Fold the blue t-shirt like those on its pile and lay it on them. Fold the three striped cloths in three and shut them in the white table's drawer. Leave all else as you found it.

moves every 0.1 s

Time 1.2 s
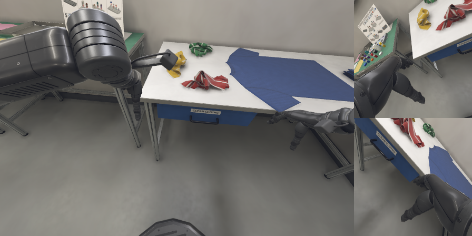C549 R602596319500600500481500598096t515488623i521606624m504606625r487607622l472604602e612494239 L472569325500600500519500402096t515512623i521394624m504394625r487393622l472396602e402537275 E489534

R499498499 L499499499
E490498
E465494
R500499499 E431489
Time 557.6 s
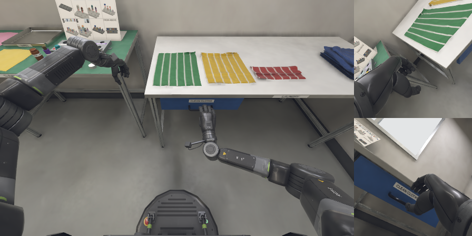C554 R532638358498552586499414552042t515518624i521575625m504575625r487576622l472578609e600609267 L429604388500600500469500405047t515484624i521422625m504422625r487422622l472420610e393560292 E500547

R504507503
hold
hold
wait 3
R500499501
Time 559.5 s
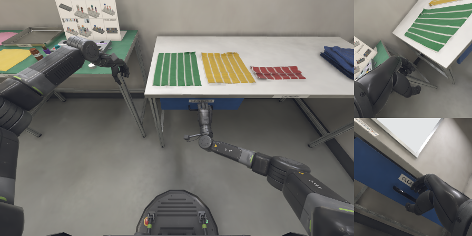C554 R532648373499550586500414550042t515518624i521575625m504575625r487576622l472578609e589611274 L429604388500600500469500405047t515484624i521422625m504422625r487422622l472420610e393560292 E500547

R500505510
R500502505
hold
hold
hold
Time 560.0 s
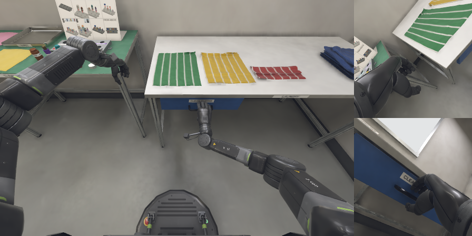C554 R532649375499550586500414550042t515518624i521575625m504575625r487576622l472578609e586611275 L429604388500600500469500405047t515484624i521422625m504422625r487422622l472420610e393560292 E500547

Rt500504500i500496500m500496500r500495500l500494500
hold
Rt500504500i500496500m500496500r500495500l500494500
Rt500503500i500496500m500496500r500495500l500495500
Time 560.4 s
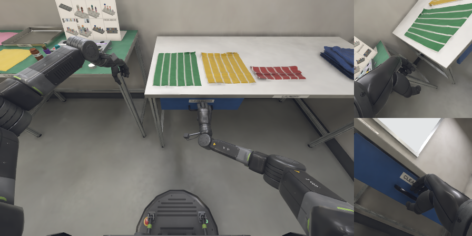C554 R532649375499550586500414550034t515522624i521571625m504571625r487571622l472572609e586611275 L429604388500600500469500405047t515484624i521422625m504422625r487422622l472420610e393560292 E500547

Rt500503500i500496500m500496500r500495500l500495500
Rt500503500i500496500m500496500r500495500l501495500
Rt500503500i500496500m500496500r500495500l501495500
Rt500503500i500496500m500496500r500495500l500495500
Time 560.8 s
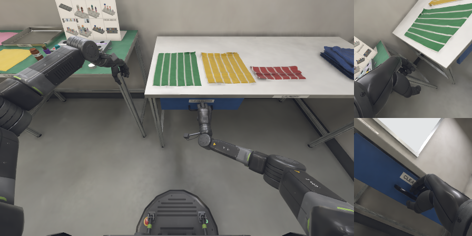C554 R532649375499550586500414550024t515526624i521566625m504565625r487563622l473564609e586611275 L429604388500600500469500405047t515484624i521422625m504422625r487422622l472420610e393560292 E500547

Rt500504500i500496500m500496500r500495500l500495500
Rt500504500i500496500m500496500r500495500l500495500
Rt500504500i500496500m500496500r500495500l500495500
Rt499504500i500495500m500496500r500495500l500495500
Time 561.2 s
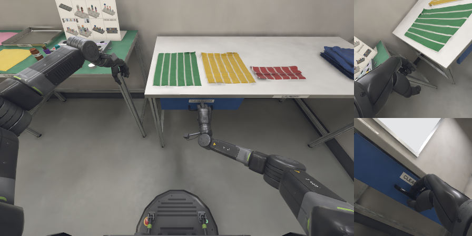C554 R532649375499550586500414550015t516531624i521560625m504560625r487557622l472558609e586611275 L429604388500600500469500405047t515484624i521422625m504422625r487422622l472420610e393560292 E500547

Rt499504500i500495500m500496500r500495500l500495500
Rt500504500i500495500m500496500r500495500l500496500
Rt500504500i500495500m500496500
Rt500499500i500495500m500495500r500500499
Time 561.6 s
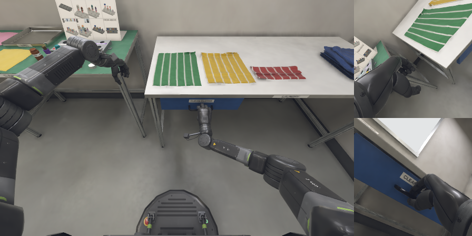C554 R532649375499550586500414550006t515533625i521554626m504555625r487553623l472553609e586611275 L429604388500600500469500405047t515484624i521422625m504422625r487422622l472420610e393560292 E500547

Rt500499500i500495500m500495500
Rt501508498i500497499m500500499r501497499l500498500
Rt502522492i499491495m500498497r501497499
Rt504533485i499485491m500494496r501495498l501498499
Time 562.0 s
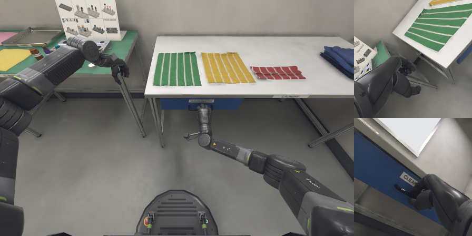C554 R532650375499551586500414551001t515536624i520551625m504552624r488553622l472553610e586611275 L429604388500600500469500405047t515484624i521422625m504422625r487422622l472420610e393560292 E500547

Rt504535483i499483491m501493496r501494497l501497499
Rt504533484i499484492
Ri499485493
Rm500495498l502496499
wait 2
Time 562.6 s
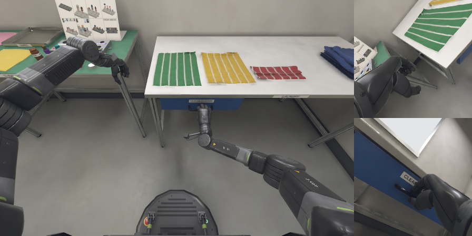C554 R533650375500550586499414550000t515537624i522550624m505551624r488553621l473552610e586611275 L429604388500600500469500405047t515484624i521422625m504422625r487422622l472420610e393559292 E500547

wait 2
R500497493
R500497487
R500497479
R500497475
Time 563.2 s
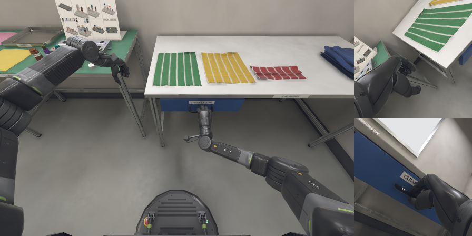C554 R533650371500551586499414551000t515537624i522550624m505551624r488553621l473552610e588612272 L429604387500600500469500405047t515484624i521422625m504422625r487422622l472420610e393559291 E500547

R500497473501500501500
R500497473e511501489
R500497473i498486493l502496498e511500490
R500497473e510501489
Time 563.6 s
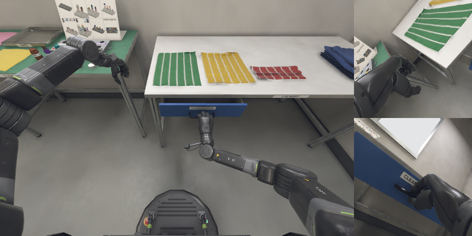C554 R533650360500550587499413550000t515537624i521550624m505551624r488553621l473552609e593613267 L429603387500600500469500405047t515484624i521422625m504422625r487422622l472420610e393559291 E500547

R500497473e509502488
R501497472e509501487
R501497472e508501488
R500497473
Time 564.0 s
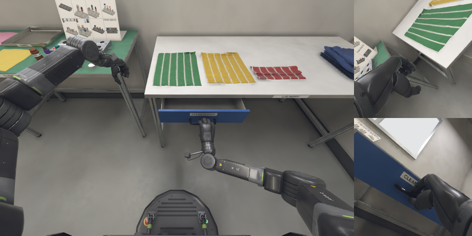C554 R533650349500550587499413550000t516537624i521550624m505551624r488553621l473552609e597613262 L429603388500600500469500405047t515484624i521422625m504422625r487422622l472420610e393559292 E500547

R500498474
R501497473
R501497473
R501497473i499487494l502497499
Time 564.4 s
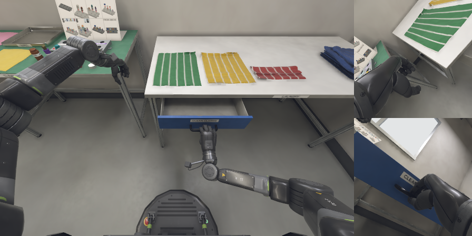C554 R533650339500550587499413550000t516537624i521550624m505551624r488552621l473552609e600614257 L429604388500600500469500405047t515484624i521422625m504422625r487422622l472420610e393559292 E500547

R501498473
R500498472
R499498472e505500491
R499498472
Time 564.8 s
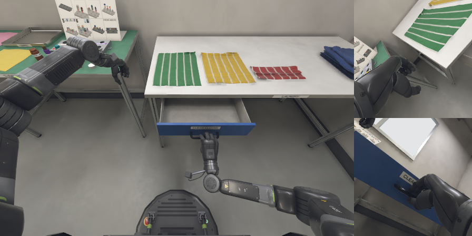C554 R533650329500550587499413550000t517536624i527549624m505550623r488552621l474552609e602615252 L429604388500600500469500405047t515484624i521422625m504422625r487422622l472420610e393560292 E500547

R500498473
R500498474
R500498478
R500498484i493487493m500497498r501495497
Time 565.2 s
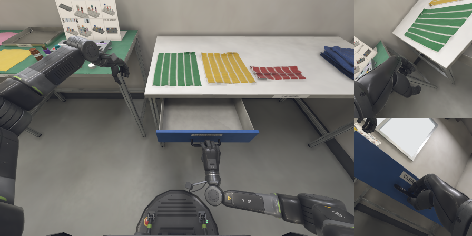C554 R533650318500550587499413550000t517536624i527549624m505550623r488552621l474552609e604615247 L429604388500600500469500405047t515484624i521422625m504422625r487422622l472420610e393560292 E500547

R500498491
hold
Ri502489495
hold
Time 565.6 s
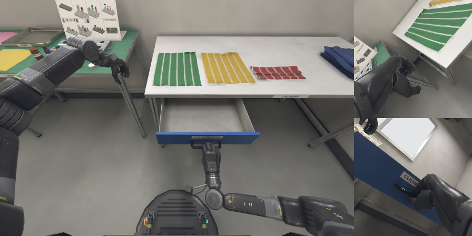C554 R533650315500550587499413550000t516537624i518550624m505550623r488552621l473552609e604615246 L429604388500600500469500405047t515484624i521422625m504422625r487422622l472420610e393560292 E500547

R500497498
R500497492
R500497486l500496498
R500497483
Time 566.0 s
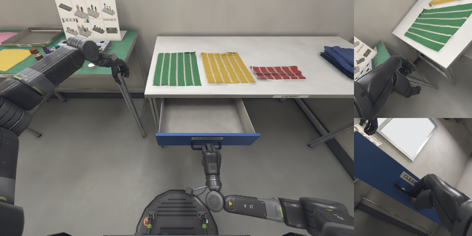C554 R533650313500550587499413550000t516537624i522550624m505550623r488552621l474552609e604615245 L429604388500600500469500405047t515484624i521422625m504422625r487422622l472420610e393560292 E500547

R500497483
R500497489
hold
hold
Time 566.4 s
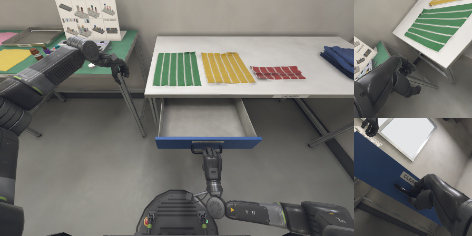C554 R533650309500550587499413550000t516537624i522550624m505550623r488552621l473552608e605615243 L429603388500600500469500405047t515484624i521422625m504422625r487422622l472420610e393560292 E500547

R500497493e501499501
R500497486
R500497482
R500497483t502533484
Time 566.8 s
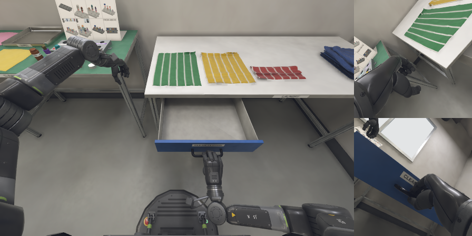C554 R533650304500550587499413550000t516537624i522550624m505550623r488552621l473552608e605615242 L429604388500600500469500405047t515484624i521422625m504422625r487422622l472420610e393560292 E500547

R500497489
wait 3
Rt501525489i498492497m500497499r500496498l500498499
Rt500509497i499497499m500499499r500499499l500499500
Rt500499500i501500500m500501500r500501500l500501500
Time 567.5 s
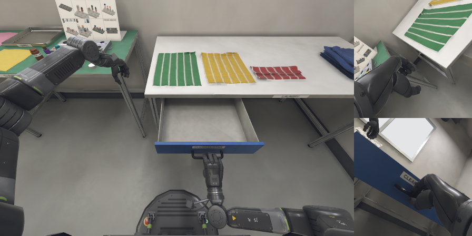C554 R533650302500550587499413550000t516536624i521550624m505550624r488553621l473552608e605615241 L429604388500600500469500405047t515484624i521422625m504422625r487422622l472420610e393560292 E500547

Rt500499500i501501500m500502500r500501500l500501500
Rt500500499i501502500m500502500r500502500l500502500
Rt500500499i500503500m500503500r500503500l500503500
Rt500497499i500508500m500507500r500508500l500506500
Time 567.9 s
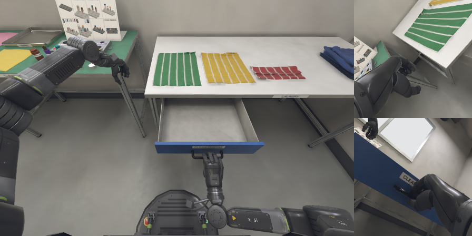C554 R533649303499550587500413550006t516532624i522552624m505553623r488555621l474554608e605615241 L429604388500600500469500405047t515484624i521422625m504422625r487422622l472420610e393560292 E500547

Rt500491500i500514501m500514501r500509500l499512501
Rt499484500i499518501m500514501r500513501l499515501
Rt499487501i499516501m500515502r500515501l500513501
Rt499494500i499510500m500511501l500511500
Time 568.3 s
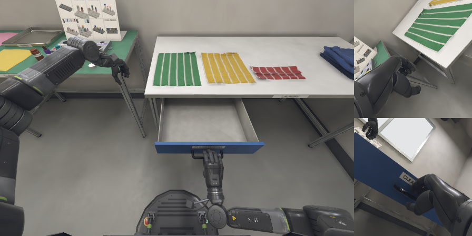C554 R533649303499550587500413550037t515518624i522571625m504570625r488570622l473570610e605615241 L429604388500600500469500405047t515484624i521422625m504422625r487422622l472420610e393560292 E500547

Rr500507500l500508500
Rt500501500
Ri500501500
hold
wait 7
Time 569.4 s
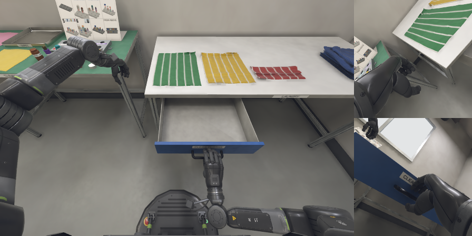C554 R533649303499550587500413550044t515518624i521576625m504576625r488577622l473578610e605615241 L429604388500600500469500405047t515484624i521422625m504422625r487422622l472420610e393560292 E500547

R500496494 L502499499t500497500i500501500m500501500r500502500l500501500
R500493488 L503498498t500493499i500503500m500502499
R501489481 L504498497501500500500t500498500i500501500m500501500
R500485478500501500500 L505497496t500502500m500501500
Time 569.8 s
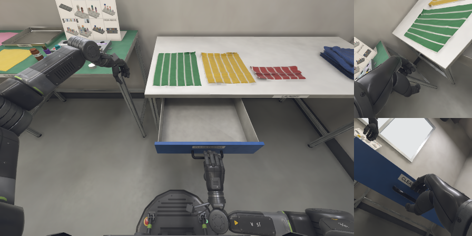C554 R533647298499550587500413550044t515518624i521576625m504576625r488577622l473578610e606615239 L430603388500600501469501405041t515480624i521424625m504423625r487423622l472421610e393560292 E500547

R495478483499503500500 L505498496
R490471491499506500500 L504498497501500500500
R486466498498509500500e484512501 L503498498
R483464503497509500500e477516505 L504498497
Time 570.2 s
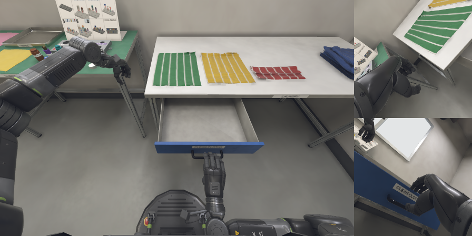C554 R530638294505551586503414551044t515518624i521576625m504576625r488577622l473578610e603618237 L432603387500600502470502405044t515483624i521423625m504424625r487423622l472421610e392560292 E500547

R482465514496506501500 L506498497500499500500
R483468524495503501500 L507498497500498500500
R484469530494501501500 L509497497500498500500
R485470532493500501500e479506527 L509497496500498500500
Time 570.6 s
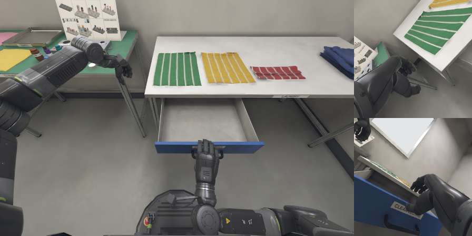C554 R522622302511559580508419558044t515518624i521576625m504576625r488577622l473578610e594623242 L435603386500600502472502404044t515483624i521423625m504424625r487423622l472421610e392560292 E500547

R487472537490498501500e482501532 L509497497500498500500
R490476541487495501500e486496535 L508497497500498500500
R493478543485494501500e489492538 L509497497
R494479544485494502500e489488540 L508497497500498500500
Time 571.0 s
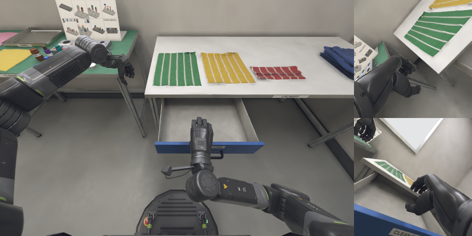C554 R517612319507573568505431572044t515518624i521576625m504576625r488577622l473578610e587622257 L438602385500600502474502403044t515483624i521423625m504424625r487423622l472421610e393559292 E500547

R494478546484494502500e488485542 L509496497
R495479546484494501500e487482542 L508496497500499500500
R496483547484494500500e488480540 L507497498500499500500
R497488548484494500500e489477536 L507497498500499500500
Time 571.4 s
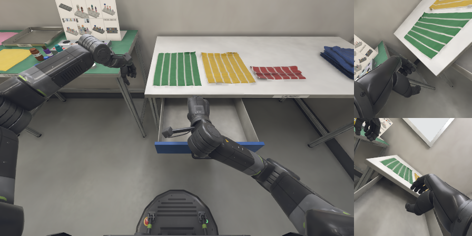C554 R514605338501587550499450587044t515518624i521576625m504576625r488577622l473578610e581614275 L441601384500600502476502403044t515483624i521423625m504424625r487423622l472421610e394559293 E500547

R498491550484494500500e489476534 L507498497500499500500
R499493551484494499500e488474532 L506498497500499500500
R499495553484494499500e485472532 L506499497500498500500
R499495552485494499500e483469531 L506498498
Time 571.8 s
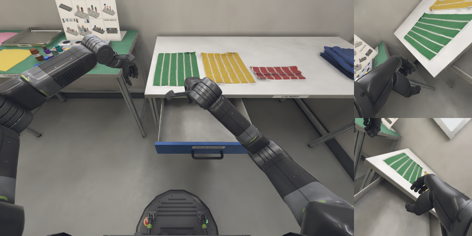C554 R512603357499595530490470595044t515518624i521576625m504576625r488577622l473578610e575603289 L443601383500600502478502403044t515483624i521423625m504424625r487423622l472421610e394559293 E500547

R499496552485494499500 L506499498500499500500
R500496551485494498500 L506498498
R500497542488495499500 L506499497500499500500
R501497530491497499500
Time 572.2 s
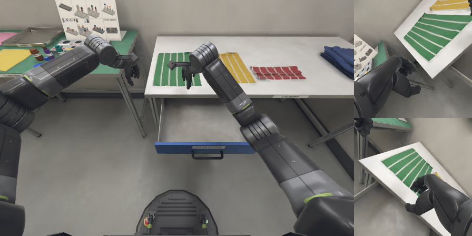C554 R511601379499600506479494598044t515518624i521576625m504576625r488577622l473578610e565589301 L446601382501600502480502402044t515483624i521423625m504424625r487423622l472421610e395559293 E500547

R502499515 L503498498
hold
hold
hold
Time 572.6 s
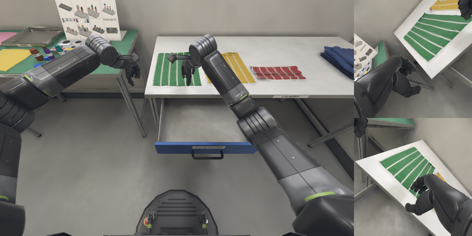C554 R511601383500600502478498598044t515518624i521576625m504576625r488577622l473578610e563585303 L446601382500600502480502402044t515483624i521423625m504424625r487423622l472421610e395559293 E500547

hold
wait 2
R502500499
hold
hold
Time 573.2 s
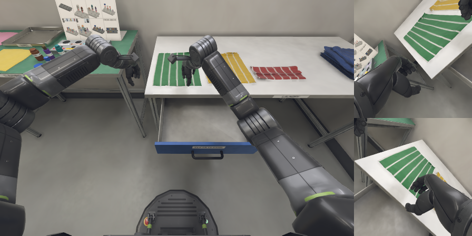C554 R511601383500600502479498598044t515518624i521576625m504576625r488577622l473578610e563585303 L446601382501600502480502402044t515483624i521423625m504424625r487423622l472421610e395559293 E500547

hold
B503499500
B512495500
B524489500
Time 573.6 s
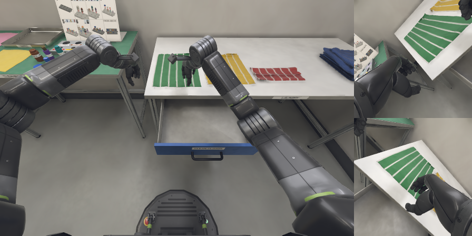C554 R512601384500600502479498598044t515518624i521576625m504576625r488577622l473578610e563585303 L447600383501600502480502402044t515483624i521423625m504424625r487423622l472421610e395559294 E500547

B535483501
R503501503499500501500 B544479501
B549477501
B551476500
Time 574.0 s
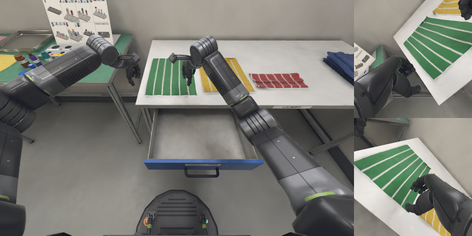C554 R512602383499600501479499598044t515518624i521576625m504576625r488577622l473578610e563585303 L447601382500600501480501402044t515483624i521423625m504424625r487423622l472421610e395559294 E500547

B550476501
B544479501
R500497496 B537483500
B525488500
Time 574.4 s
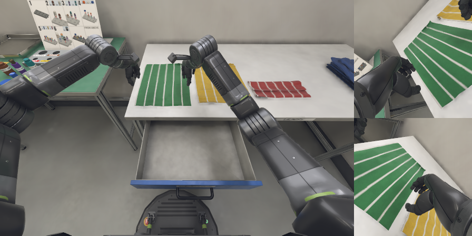C554 R511601382499600501479499598044t515518624i521576625m504576625r488577622l473578610e562585300 L446601381500600501480501402044t515483624i521423625m504424625r487423622l472421610e394558290 E500547

B513494500
hold
hold
hold
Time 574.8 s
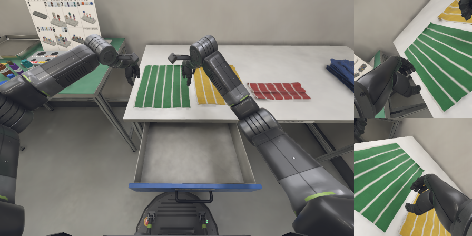C554 R511601382499600502479498598044t515518624i521576625m504576625r488577622l473578610e563585302 L446600382500600502480502402044t515483624i521423625m504424625r487423622l472421610e395558293 E500547

hold
hold
hold
hold
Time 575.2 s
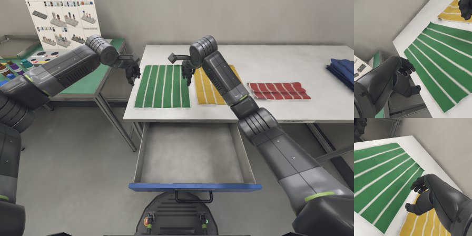C554 R511601383499600501479499598044t515518624i521576625m504576625r488577622l473578610e563585302 L446601382501600501480501402044t515483624i521423625m504424625r487423622l472421610e395559293 E500547

L500498498
hold
hold
R501504501500501500500 L501503501500499500500
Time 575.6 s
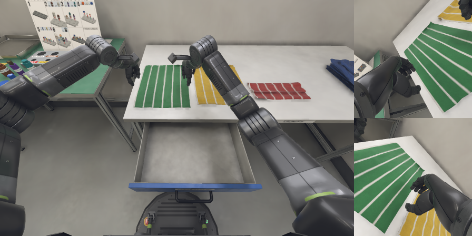C554 R511601383500600502479498598044t515518624i521576625m504576625r488577622l473578610e563585303 L446601382501600502480502402044t515483624i521423625m504424625r487423622l472421610e395559293 E500547

R501509503500502500500 L502509504500498500500
R500515506500504500500 L503515507500496500500
R500519509500505500500 L503519508500495500500
R500521509500505500500 L502521509500495501500
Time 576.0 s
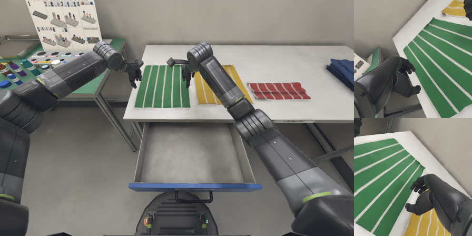C554 R511609386500600501485499599044t515518624i521576625m504576625r488577622l473578610e561586302 L447609386501600501486501401044t515483624i521423625m504424625r487423622l472421610e398561295 E500547

R500520508501505500500 L503521509501495501500
R500518506501505500500 L503518507501496500500
R500516504 L502515505500497500500
R501513502501502500500 L501512502500498500500
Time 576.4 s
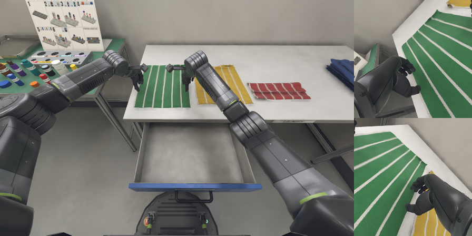C554 R511617389500600502490498600044t515518624i521576625m504576625r488577622l473578610e558588301 L448617389500600501491501400044t515483624i521423625m504424625r487423622l472421610e402565297 E500547

R501511500 L502511500
R501510499 L500509499
R501509499 L500509499
R501507499 L500508499
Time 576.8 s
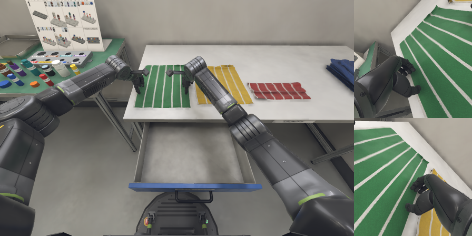C554 R511621389500600502491498600044t515517624i521576625m504576625r488577622l473578610e558590300 L447621389500600501492501400044t515483624i521423625m504424625r487423622l472421610e403568297 E500547

R500504499 L501505499
R501505499
hold
hold
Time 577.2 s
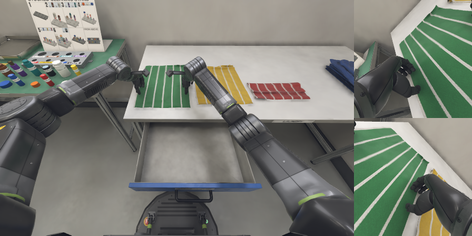C554 R511621390500600502491498600044t514517624i521576625m504576625r488577622l473578610e557590301 L448621390500600502492502400044t514483624i521423625m504424625r487423622l472421610e403568298 E500547

Rt501505500i500495500m500495500r500495500l500497500 Lt501496500i500504500m500505500r500505500l501503500
hold
R501505499500500500500i500495500m500495500r499495500 Li500504500r500505500l500503500
Ri500495500m499495500r499495500l500497500 Lt501496500i500504500m500504500r500505500l500503500
